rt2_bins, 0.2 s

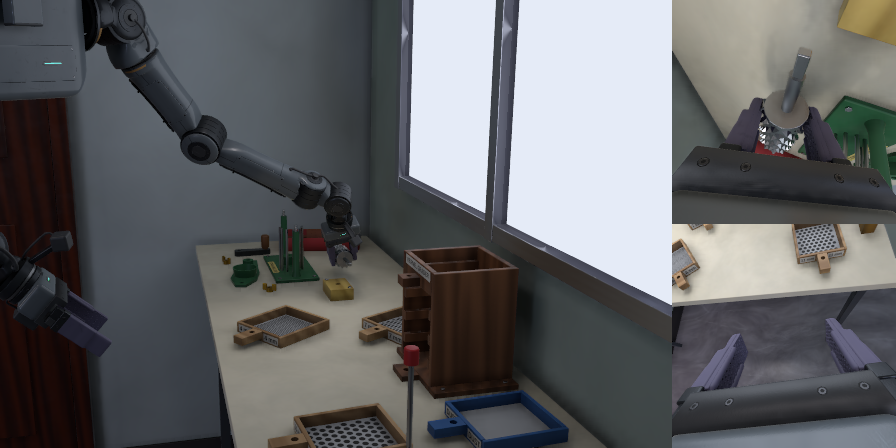R 503 -148 991, 39 63 -67, 85 -52 0, 94. L 261 768 863, -25 43 -87, -61 -77 -20, 50. Base. Camera 1436 -737 1408, -61 76 -23, 78 62 0

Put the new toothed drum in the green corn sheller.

0 128 128 128 128 128 128 0 121 135 142 136 103 142 147 128 128 128
